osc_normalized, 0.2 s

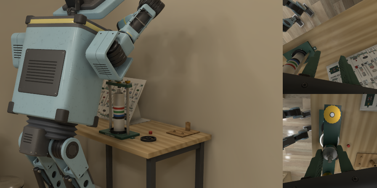R 367 -43 309, 0 0 -100, 100 4 0, 31. L 389 204 308, 0 0 -100, 82 57 0, 42. Base. Camera -1302 -1255 570, 83 53 -16, 54 -84 0

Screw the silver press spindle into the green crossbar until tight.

[0.001, -0.003, -0.001, -0.006, -0.004, 0.476, 0.16, 0.000, 0.000, 0.000, 0.000, 0.000, 0.000, 0.23, 0.000, 0.000, 0.000]
